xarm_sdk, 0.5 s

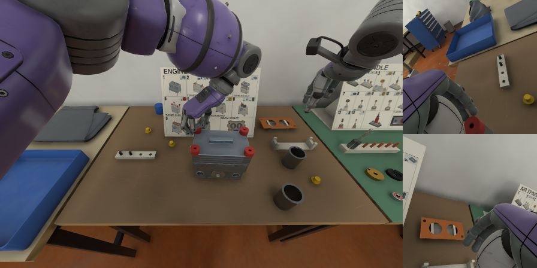R 531 -323 1043, 0 0 -100, 84 -54 0, 38, tips 15 20 124, 24 73 125, 6 73 125, -10 40 66. L 500 15 976, 2 2 -100, 42 -91 -1, 29, tips 16 -24 124, 24 -68 125, 7 -68 125, -10 -40 66. Base. Head 0 45. Camera 182 0 1264, 71 0 -71, 0 -100 0
right.set_servo_cartesian([531.4, -323.0, 1043.5, 179.9, 0.2, 57.6])
right.set_gripper_position(337)
right.move_thumb(14.9, 20.1, 124.2)
right.move_index(24.1, 73.2, 125.2)
right.move_middle(6.5, 73.2, 125.1)
right.move_ring(-9.8, 40.3, 66.0)
left.set_servo_cartesian([500.0, 14.7, 975.5, -179.4, -1.6, 24.9])
left.set_gripper_position(253)
left.move_thumb(15.5, -24.4, 124.0)
left.move_index(23.5, -67.9, 125.5)
left.move_middle(6.6, -68.0, 125.1)
left.move_ring(-9.8, -40.0, 65.8)
base.move(0.0, 0.0, 0.0)
head.move(0.0, 45.0)

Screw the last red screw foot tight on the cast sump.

right.set_servo_cartesian([531.4, -322.9, 1043.5, 179.9, 0.2, 57.6])
right.set_gripper_position(340)
right.move_thumb(14.7, 19.5, 124.3)
right.move_index(24.1, 73.3, 125.1)
right.move_ring(-9.8, 40.4, 65.4)
left.set_servo_cartesian([501.4, 15.6, 975.0, -179.4, -1.5, -5.4])
left.set_gripper_position(22)
left.move_thumb(16.6, -47.0, 118.1)
left.move_index(22.1, -54.8, 122.1)
left.move_middle(5.5, -56.4, 121.9)
left.move_ring(-9.8, -40.0, 63.8)
base.move(-0.1, -0.1, 0.0)
head.move(0.0, 44.9)
